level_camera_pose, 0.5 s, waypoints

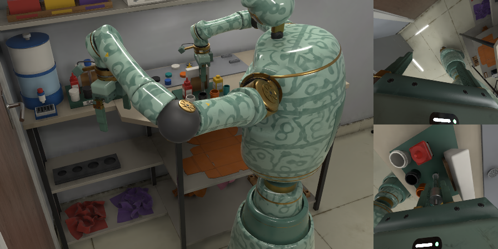R 47 775 1528, 2 100 0, -19 0 98, 24. L -211 565 895, 0 100 0, 39 0 92, 110. Base. Camera 889, -2 56 83, 100 3 0
R512694632502600500481500598024 L447641474500600500539500592110 B500500500

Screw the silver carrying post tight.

R512695632503600501579497562000
